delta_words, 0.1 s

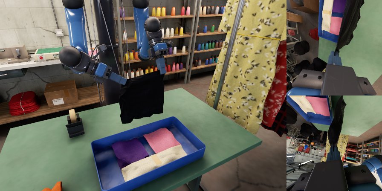R -90 279 625, 82 54 20, -43 35 83, 2. L 89 270 712, 21 87 -45, -37 50 79, 2. Base. Camera 548, 0 49 87, 100 1 0

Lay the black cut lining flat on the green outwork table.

R left 1 near 1 tipaway 7 cw 3 open 1 L right 0 open 1 B500500500
